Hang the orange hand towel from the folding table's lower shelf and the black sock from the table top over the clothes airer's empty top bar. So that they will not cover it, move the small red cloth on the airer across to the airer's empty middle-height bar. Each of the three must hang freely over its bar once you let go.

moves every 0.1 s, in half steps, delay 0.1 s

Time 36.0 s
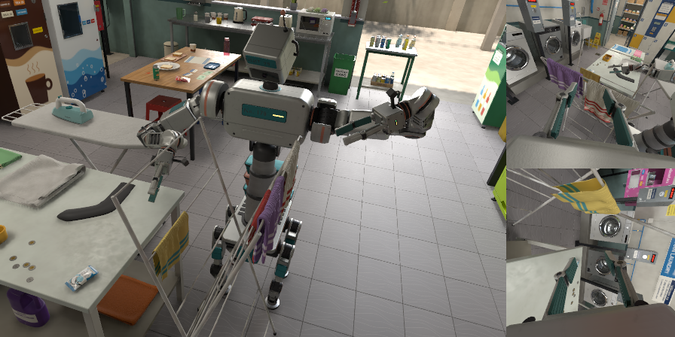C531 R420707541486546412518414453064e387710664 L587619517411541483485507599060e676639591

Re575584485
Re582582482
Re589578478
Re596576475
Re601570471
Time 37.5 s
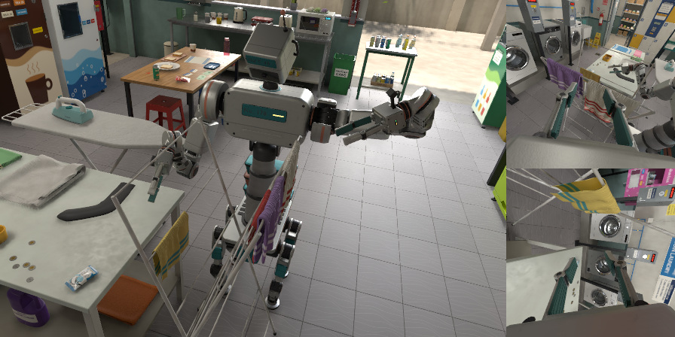C531 R419707541486545412518414453064e435743651 L587619517411541483485507599060e676639591

R502520514504500500500
R502544532509502500500e511516539
R503574554513504500500e520524566
R507594567515504500500e528528584
R511610570519506498500e530526594
R514620564521506497500e534522592
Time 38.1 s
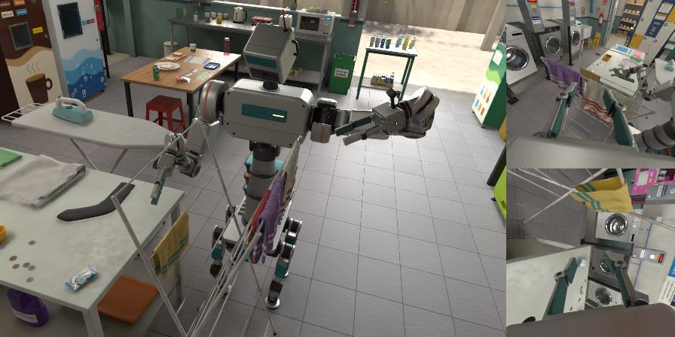C531 R420717549484551415517417447064e438747660 L587619517411541483485507599060e676639591

R519626551523506498500e537516580
R524630537523506498500e540512563
R530632517524506500500
R537630498523508498500
R541626479523508498500
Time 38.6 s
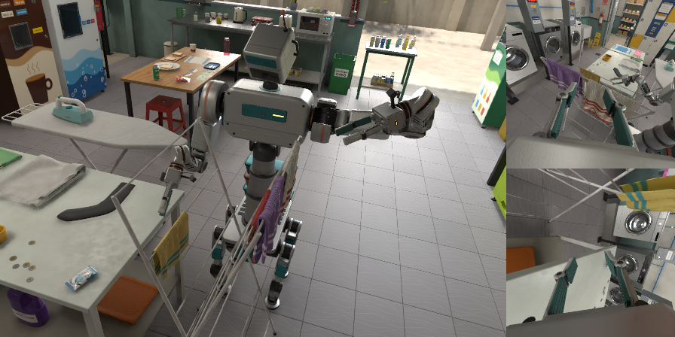C531 R424744559482564425513426434064e445750676 L587619517411541483485507599060e676639591

R545622464523506498500e541504470
R548614447522506499500e541502450
R549608435520504500500e539500436
R552600427517504499500
R550594426517504499500
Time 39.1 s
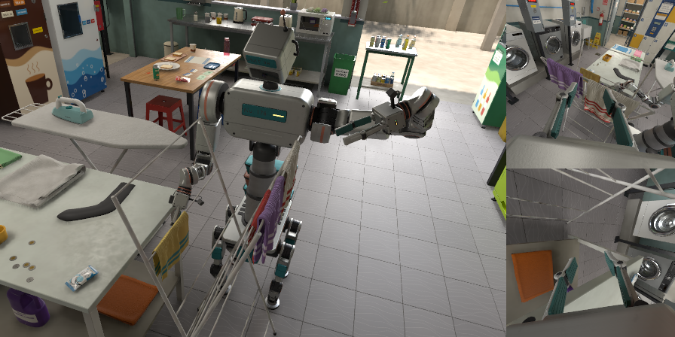C531 R434769551479575438509438422064e454751670 L587619517411541483485507599060e676639591

R542576434513504499500
R532558450511504499500
R519534469
hold
hold
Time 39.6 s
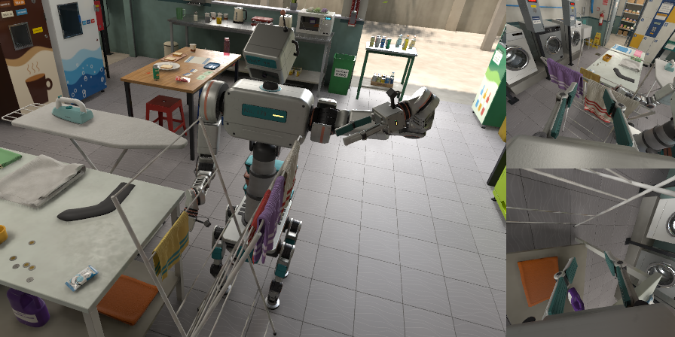C531 R442785538477581446506446416064e458749656 L587619517411541483485507599060e676639591

hold
hold
R500502500 L500502500
R500510500e494508501 L500510500e500518496
R500520500e489520501 L500520500e498536492
R500534500e487534500 L499534498e499554487
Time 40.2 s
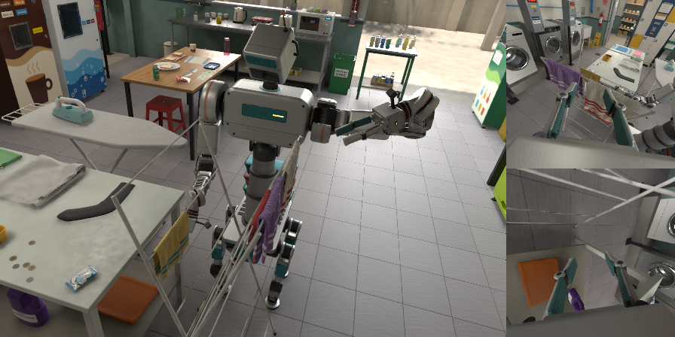C531 R442786538478581446506446416064e458749656 L587619517411541483485507599060e676639591

R501546502e487546500 L500546496e498564486
R499558503e485552500 L498558496e498574486
R499570503502500499500e484556503 L498570496e501580488
R501566502e487556501 L498566496e501576488
R501562502e491556500 L500562496503500501500e499572487
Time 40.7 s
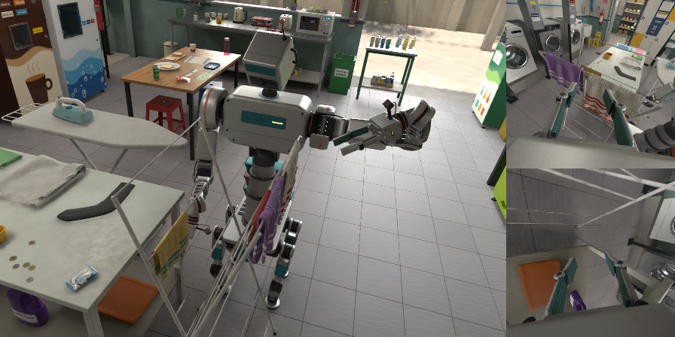C531 R442797538478581446506446416064e455759656 L586629517411541483485507599060e676653588

R501556502e494556501 L499556498e498568486
R500558504e492556502 L498558496e498568486
R502556504502500499500e494556501 L498554496e498566486
R502558504e494556501 L498556496502500499500e498566486
R501554502e495556498 L498554496e499564483
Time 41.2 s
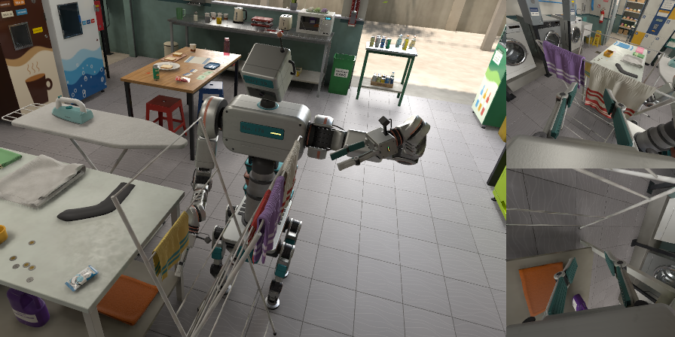C531 R442810539478582447506447415064e453771656 L586642516410541483484506599060e676668585

R501558502e494558501 L500558496e499566483
R501556502e496558500 L500556496e499568483
R502558504502500499500e496558500 L500556496e499568483
R501552502e496558500 L499552498e498566481
R501554502e495558498 L499554498502500499500e498566481
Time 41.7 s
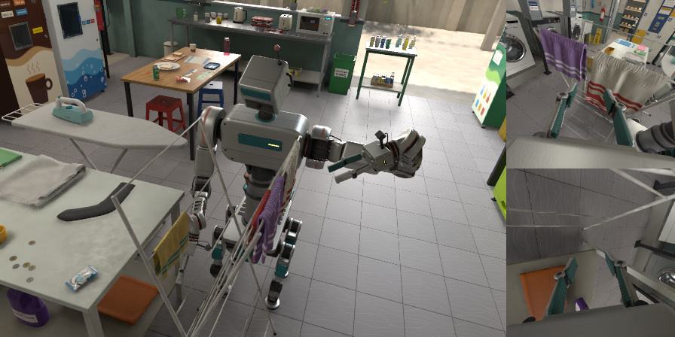C531 R443822539478582448506448415064e452783656 L586654515411542483484505599060e676682582

R501554502e496558500 L499554498e500566480
R500554500e496558500 L499552498e500566480
R500552500e496558500 L500552500e501568482
R500552500e496558500 L498550501e501568482
R499548498e495558498 L501548502e500568480
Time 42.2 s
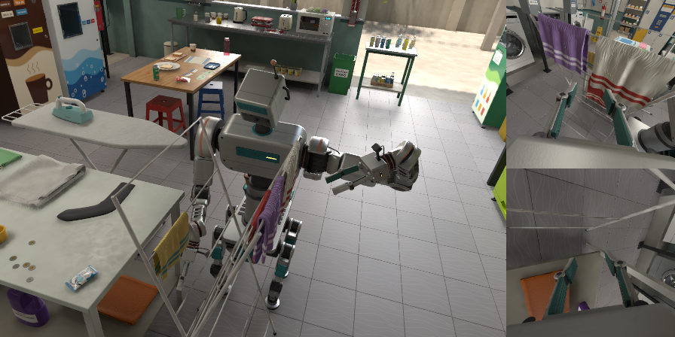C531 R443833540479583448506448415064e451795656 L586666515411542483484505599060e676696578

R499546498e495558498 L502546504e501566482
R498542496498500501500e494558496 L503544505498502501500e501566482
R497536495e496558495 L501538506e497566479
R497524493496500502500e498556492 L502526508496502502500e494562474
R498510490496500502500e497540493 L502514510e494546477
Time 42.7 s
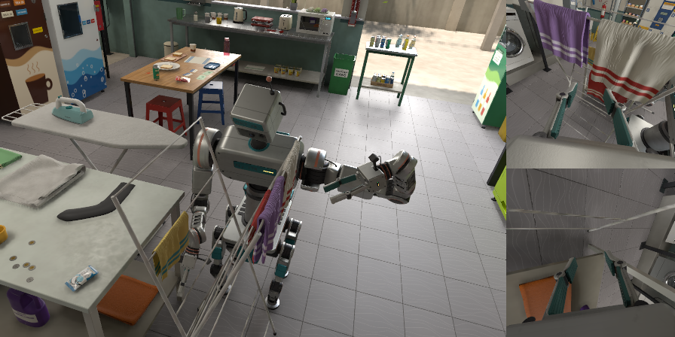C531 R443843539478583448506448415064e450808655 L586676516411542483484505599060e676710574

R498500492496500502500 L502502510496500502500e496528486
R498494492 L502496508
hold
hold
hold
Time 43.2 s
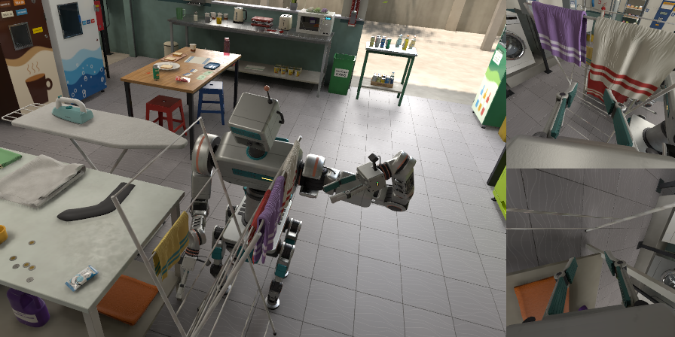C531 R442843537478581446506446416064e450813654 L587676518410541482484508598060e675716571

hold
R499504503500502500500
R488508503496508497500
R475512503494516492500
R458520504490528487500
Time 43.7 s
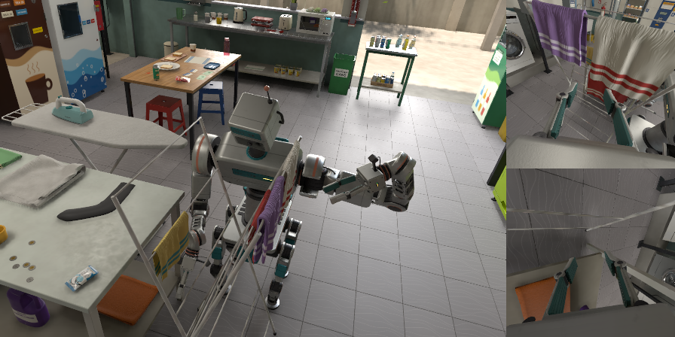C531 R441844538477581446504445417064e450813654 L587677517410541483484507598060e675717571

R447524505486536484500
R442528507483540483500
R437528507483542483500
R437528507483544483500
R438528505483544483500
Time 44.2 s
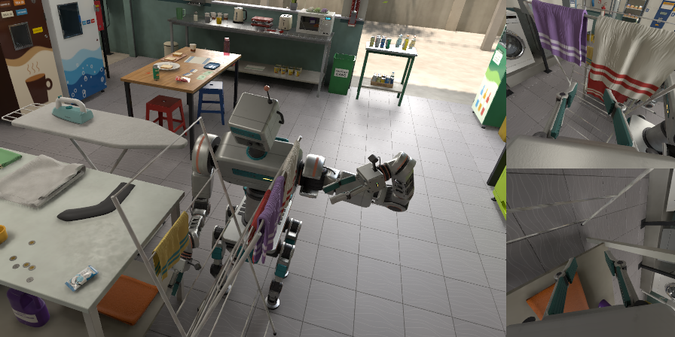C531 R430849539472578444475438425064e451813658 L586677517410541483484507598060e675717571

R438528505483542483500
R437528507483542483500
R435528508485542483500
R437528507485544483500
R437528507483544483500
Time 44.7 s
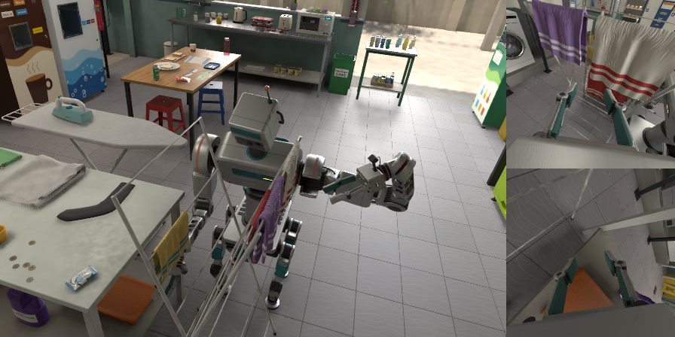C531 R416855540464576446446436446064e455813658 L586677517410541483484507598060e675717571

R437528507483544483500
R437526507483542483500
R438526505483542483500
R439528506483544483500
R440528508485544483500
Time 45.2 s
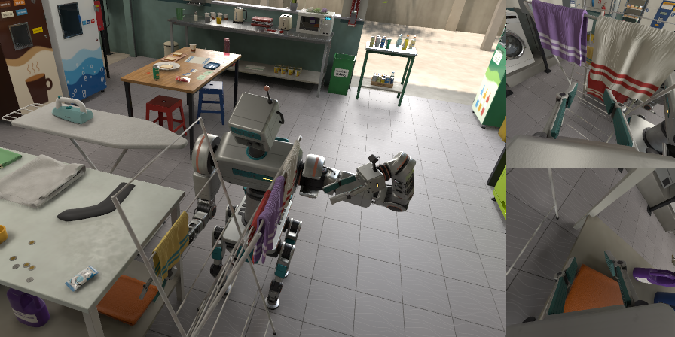C531 R402861541457575449425439474064e459813654 L586677517410541483484507598060e675717571

R443530511487544482500
R448530516489544481500
R454532519492544482500e501496469
R460532523493544481500e491498471
R464536528497544479500e480498476
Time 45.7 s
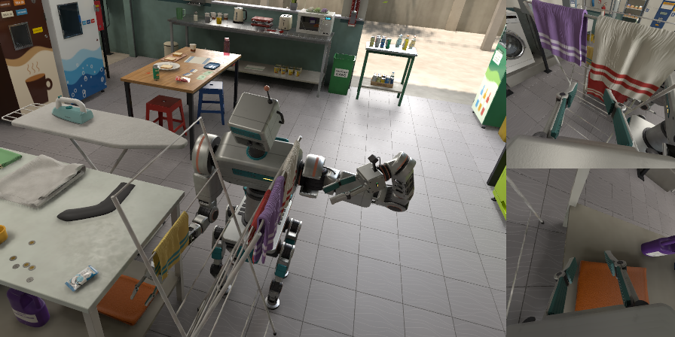C531 R391867544452577457414450506064e462812647 L587677517410541483484507598060e675717571

R470536531501544478500e483498473
R476538533502544477500e479498474
R481536535504544476500e474498477
R483538539505542478500e472498478
R483538539505542478500e480496472
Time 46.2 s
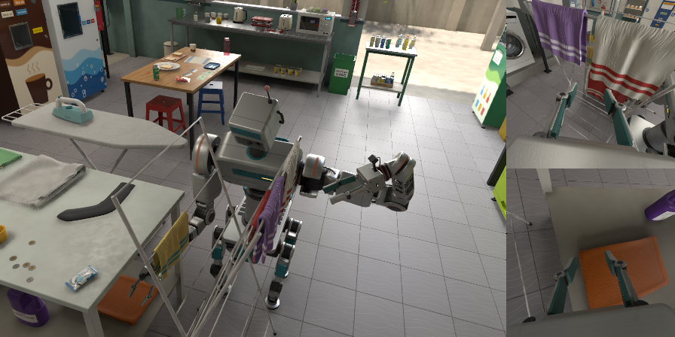C531 R385875550454585473413464535064e458812641 L586677517410541483484507598060e675716571

R485538538504542476500e478496473
R485538540506542475500e479494468
R486536537506542475500e474494468
R486536537506542475500e478492466
R488530532504536480500
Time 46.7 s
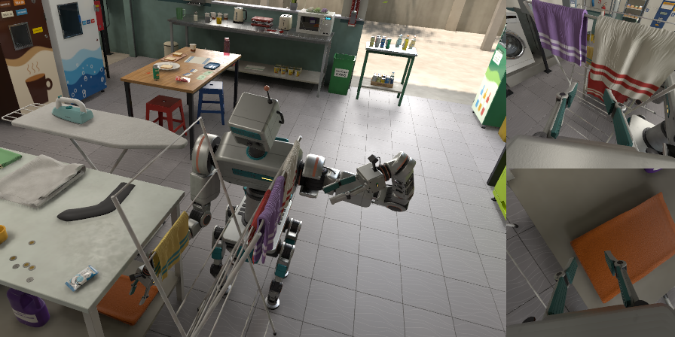C531 R382883558464593489423477559064e453811636 L586677517410541483484507598060e675717571

R489524525504526485500
R496514515502516490500
hold
hold
hold
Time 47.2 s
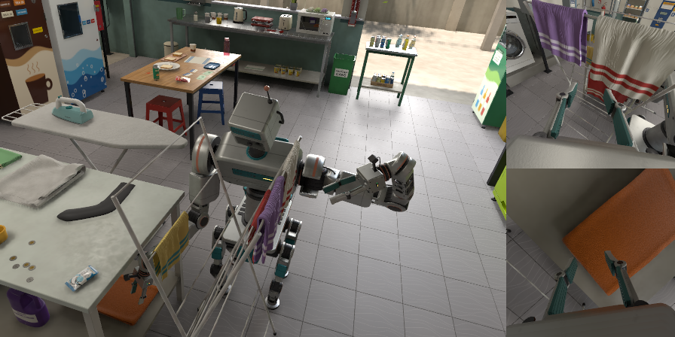C531 R380887563471596496431483571064e450810631 L586677517410541483484507598060e675717571

hold
R511512504499502507500
R521526508498504514503e512506530
R531544514498506519500e517510541
R532554516497508521500
R529564520493510519500
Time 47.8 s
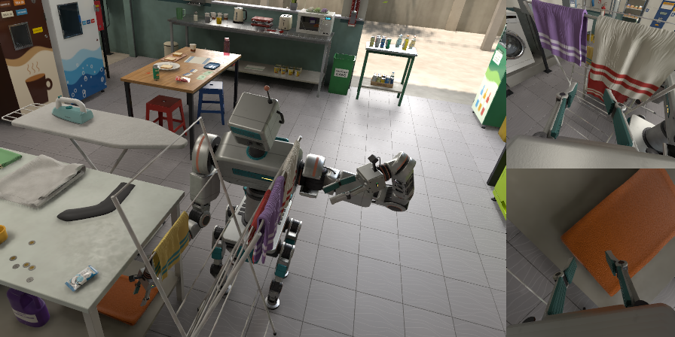C531 R384892564464593496435478573067e452811634 L586677517410541483484507598060e675716571

R526564519492510515500
R520560519491508509500
R515552517492506506500
R507534515
hold
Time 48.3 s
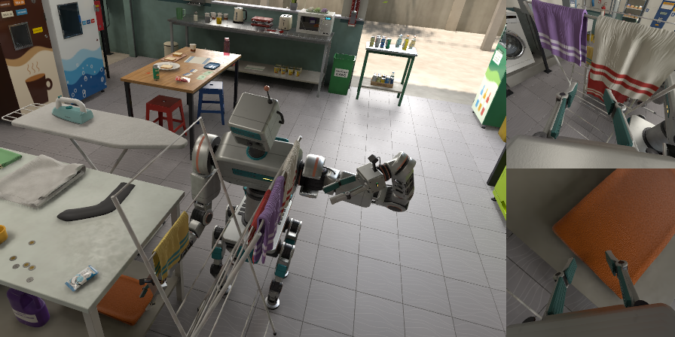C531 R388904568456589494442476578067e455812640 L586677517410541483484507598060e675717571

hold
hold
hold
R500508500
R500516500
R499520498
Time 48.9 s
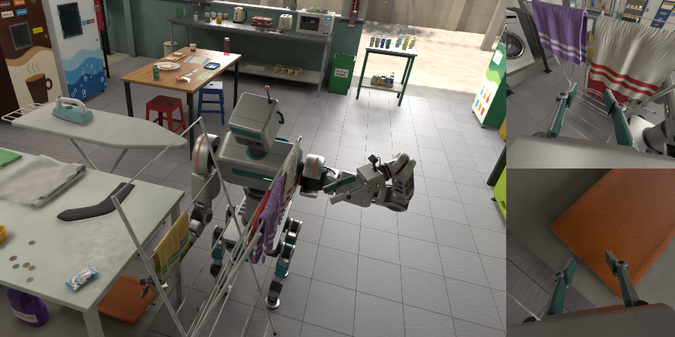C531 R389906569455589493442477578067e454812640 L587677517410541483484507598060e675717571

R499522498
R499520498
R500518500
R500512500
hold
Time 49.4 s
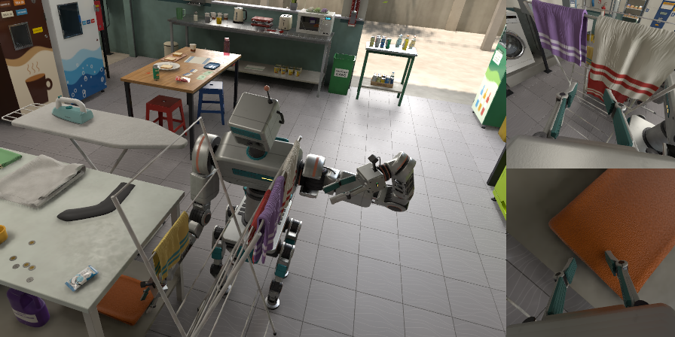C531 R389910568455589493442477578067e452812638 L587677517410541483484507598060e675717571

R497508504
hold
hold
hold
R497506504503502501489
R496506502503502501477
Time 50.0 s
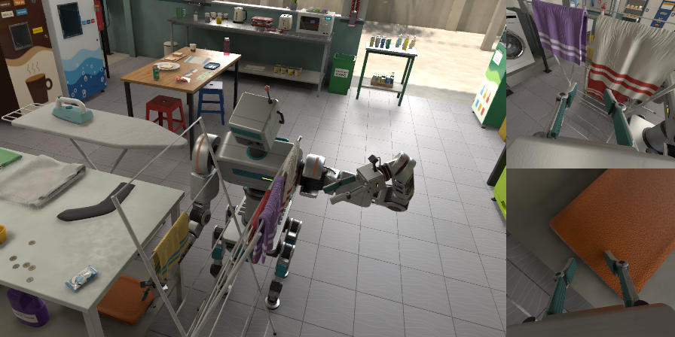C531 R389910568456589492442478578067e452812639 L587677517410541483484507598060e675717571

R496508500
R496506497501500502487
R496508495501500502500
R497506495501500502490
R497506495500500500490
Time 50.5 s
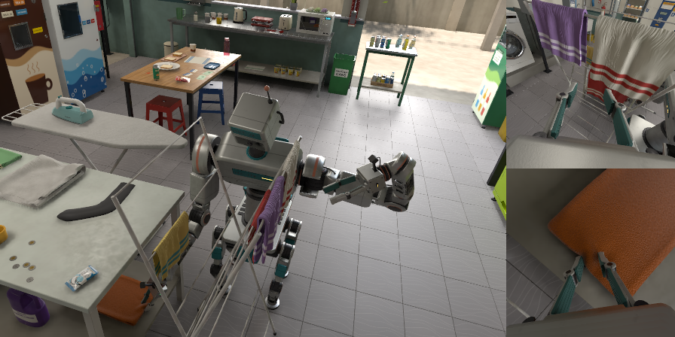C531 R388910568456589493442477578035e452812638 L587677517410541483484507598060e675717571

R498506492500500500490
R499508494499500498490
R499510494499500498492
R499512494499500498492
R499512494499500498494
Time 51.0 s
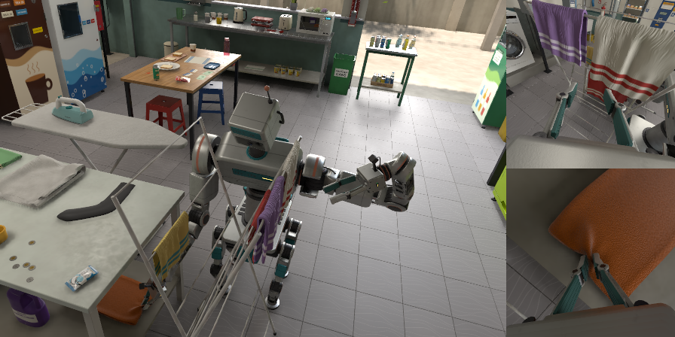C531 R387911567455589494442476578011e450811636 L587677517410541483484507598060e675717571

R499512494497500499494
R501510493497500499495
R504494494497502499495
R510478493
R517458490
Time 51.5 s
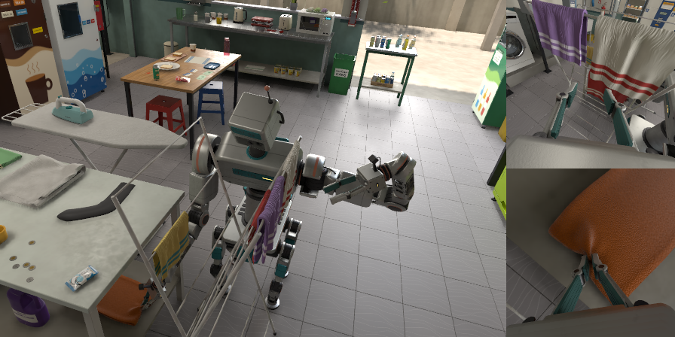C531 R387911566454589494442475578008e450811635 L587677517410541483484507598060e675717571

R523442487499500498500
R530434484
R536436483e532500512
R536444483e519500513
R531456486e512500512
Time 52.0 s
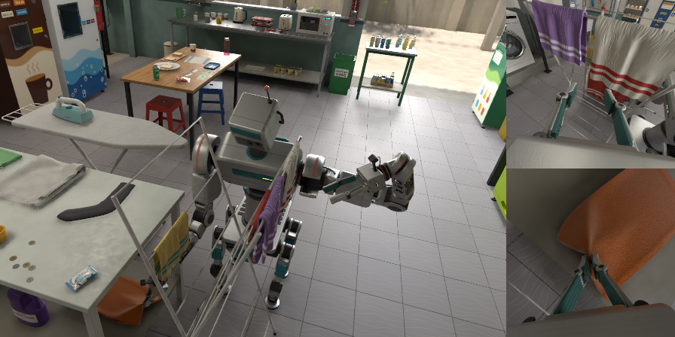C531 R392899563456589493442477578008e458812638 L586677517410541483484507598060e675717571

R520474491
R511488495
hold
hold
hold
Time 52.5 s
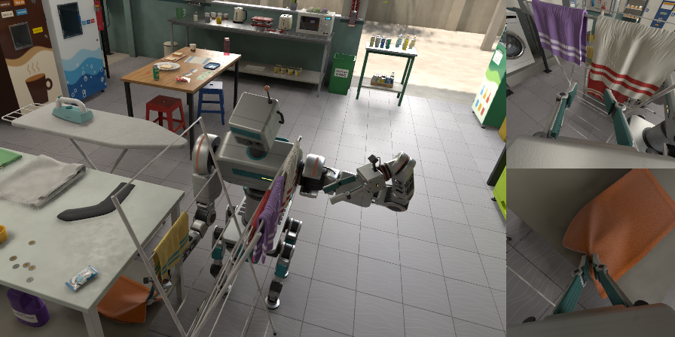C531 R396893561456589494442477578008e459812639 L586677517410541483484507598060e675716571

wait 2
R511480486497494499500
R521456470495486498500
R535430451492478497500
R541416441489472496500
R549408435487470495500
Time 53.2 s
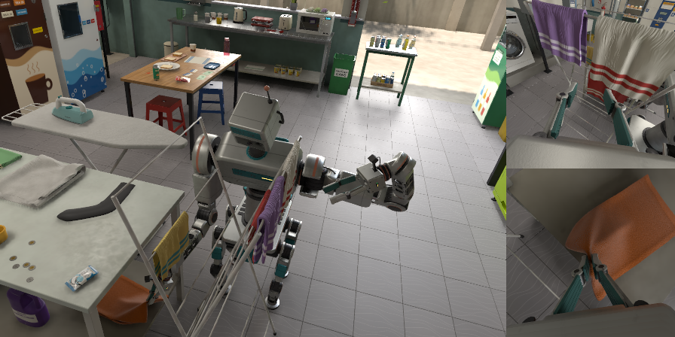C531 R399886556457590487436480574008e461812640 L586677517410541483484507598060e675716571

R554402435487468495500
R562400438487466495500e516500506
R568402442487464495500
R578404450487464495500
R586406453486462493500
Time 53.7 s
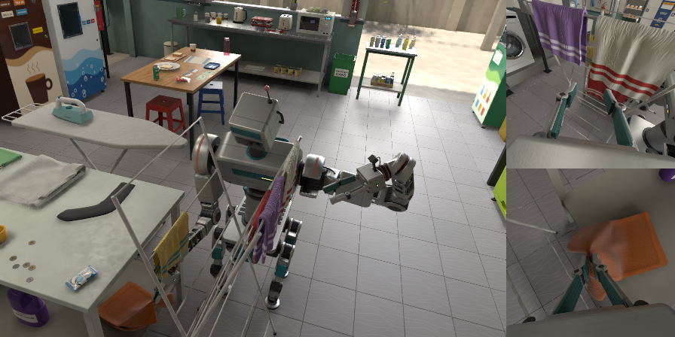C531 R412865543466589469419489558008e466811641 L586677517410541483484507598060e675717571

R594408461486462493500e509500515
R595414467486464493500e494502520
R587428477489468494500e492502521
R570446485491476495500e500502513
R542468491494484496500e503500507
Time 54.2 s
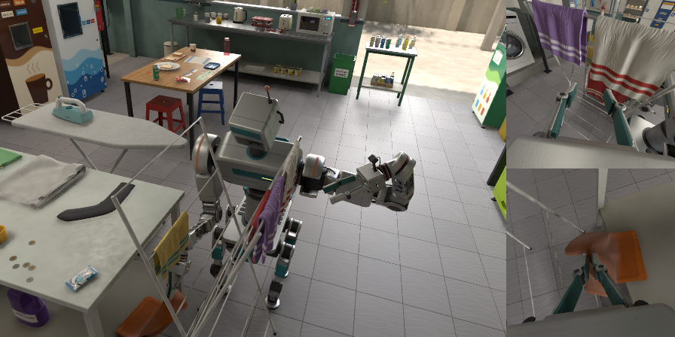C531 R431847535479586454407497536008e468811644 L586677517410541483484507598060e675716571

Re502500504
hold
hold
R500500500
hold
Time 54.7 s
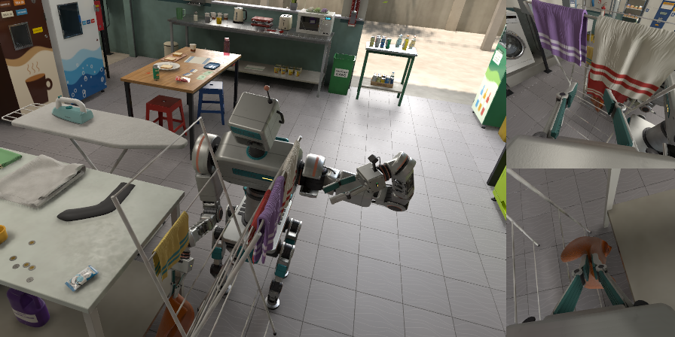C531 R435844535482586451405499532008e469811645 L586677517410541483484507598060e675716572

hold
hold
hold
hold
R500498500
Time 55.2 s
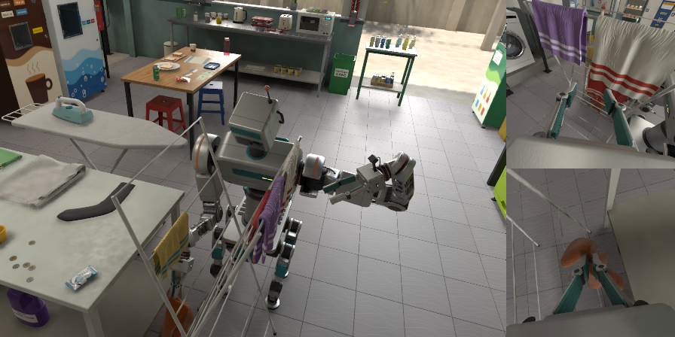C531 R435844535482585451405499532008e469811645 L586677517410541483484507598060e675716572

R499490498 L502492504
R498476496498498501500e497486499 L503480505498500501500e497490499
R499462494496498502500e496472500 L502466508e496478502
R499450494e494456501 L502454510e496462506
R498444496498500501500e495446503 L502446510498500501500e496452506
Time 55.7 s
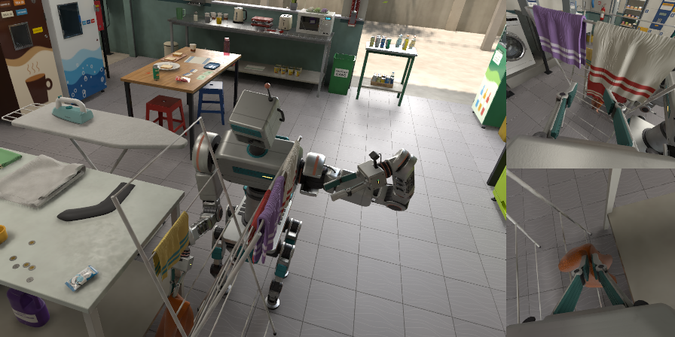C531 R435839533482585450405498532008e469810644 L587673518410540482484508598060e674715571

R498438496e496440500 L502440504e493446503
R499430498e499438498 L502432504498500501500e488442499
R501432502499498498500e500438500 L501434502e488440499
R501440502e499440503 L498440501e491440504
R501446502e498440505 L500446500e493442508
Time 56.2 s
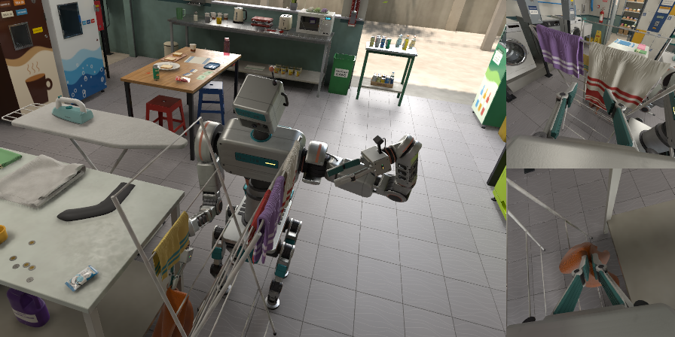C531 R434825533482584449405499532008e468797643 L587659520410539482484509598060e673704572

R500446500500500500500e495440504 L500448500e494442511
R501450502e495440504 L501452497e497442512
R501450502e495440504 L499452498e496442511
R501452502e496440506 L498452496e496444511
R502450504e496440506 L499450498e495442509
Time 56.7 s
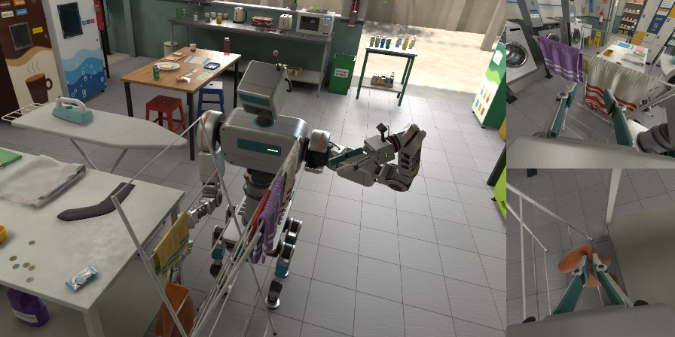C531 R434814533482584449405499532008e468784644 L587648520410540482484509598060e671691574

R502448504e495440504 L498450496e494442507
R502452504e495442504 L500452496502500499500e494442507
R501454502502498499500e495442504 L500454496e494444507
R502454504e497442504 L500452496e496444506
R500454504e495442504 L498454496e496446506
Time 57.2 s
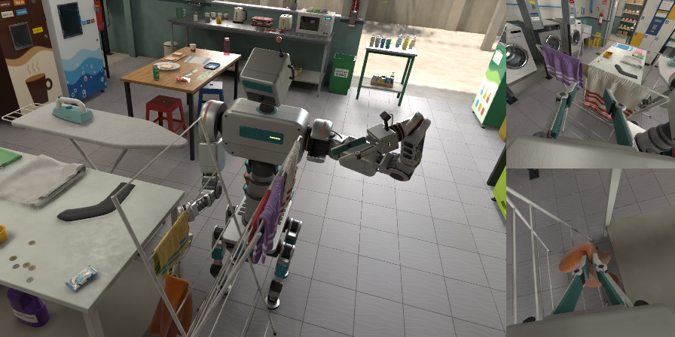C531 R435804533482584449405499532008e467772645 L587637519410540483485508598060e670679575

R501454506502500499500e498442505 L498454496e496446506
R500454504e497442504 L498454496502498499500e498446505
R502450504e497442504 L498450496e496444502
R502452504e497444504 L498452496e497444504
R501452502e497444504 L498452496e496446502
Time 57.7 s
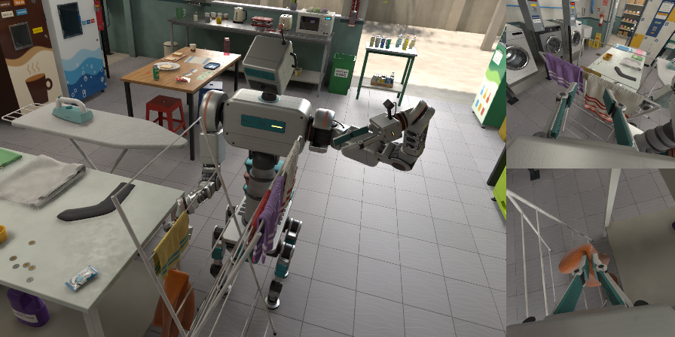C531 R435794534482585450405499532008e466759646 L587627518410540482484508598060e669667576

R501452502e499444503 L500452496502500499500e498446501
R501450502e498444501 L501450497e497446499
R501450502502498499500e498444501 L501450497e498446501
R501454502e496446502 L499454498e501450502
R501460502e495448503 L499462498e504454505
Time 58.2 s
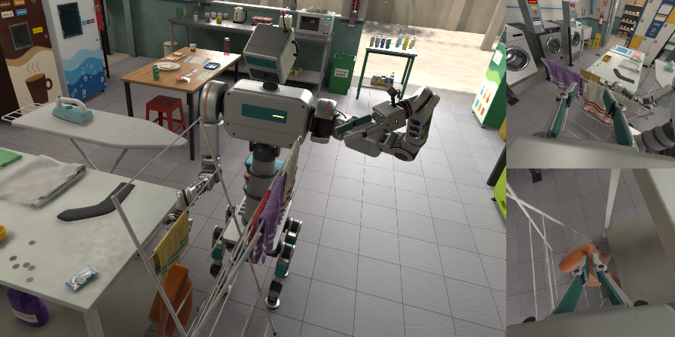C531 R435783535483585451405499532008e466747647 L587616517410541483484507599060e669656577

R501468502500500500500e497460504 L500472500e504466503
R501480502e497476504 L500482500e503480501
hold
L500496500
hold
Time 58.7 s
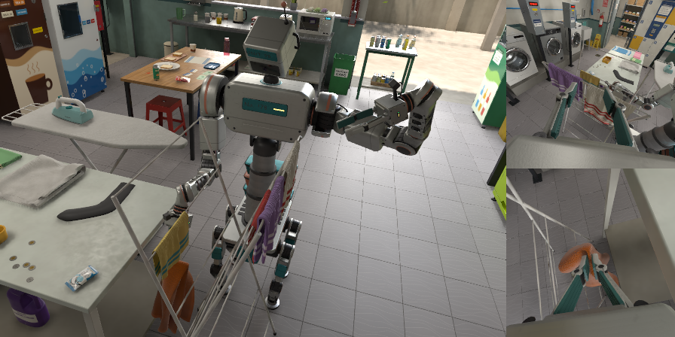C531 R435779535482586451405499532008e466739647 L586612517410541483484507599060e669649577

hold
hold
hold
hold
hold
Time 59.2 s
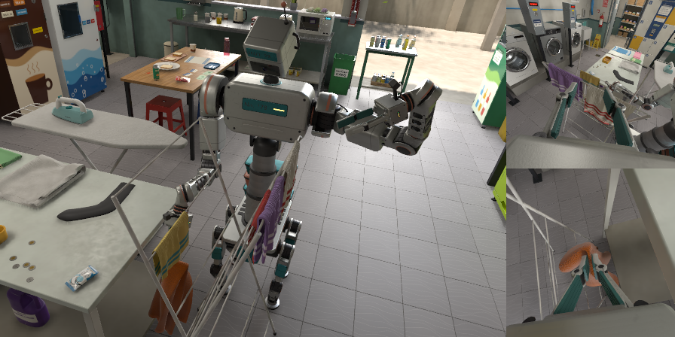C531 R435779535482585451405499532008e466739647 L586611517410541483484507599060e669649577

hold
hold
hold
hold
hold
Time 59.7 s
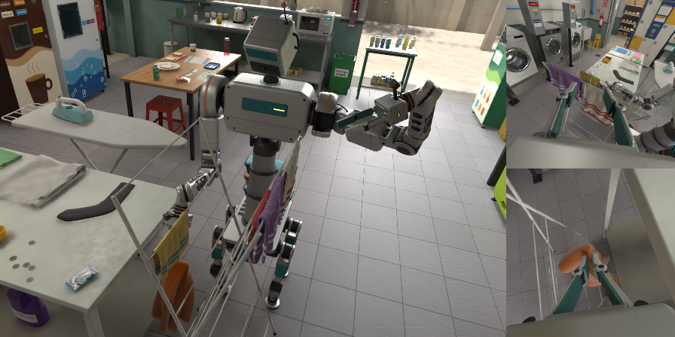C531 R435779535483585451405499532008e466739647 L586611517410541483484507599060e669649577

hold
hold
hold
hold
hold
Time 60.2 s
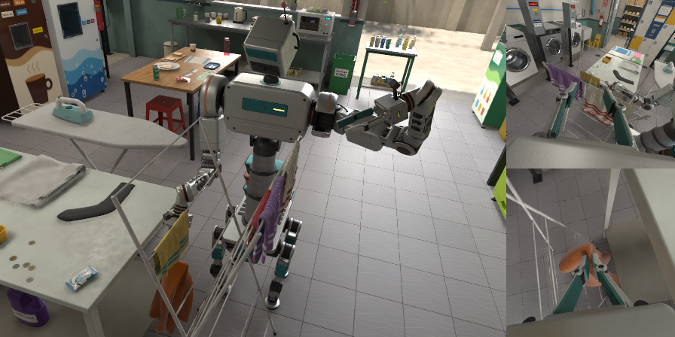C531 R435779535483585451405499532008e466739647 L586611517410541483484507599060e669649577

hold
hold
hold
hold
hold
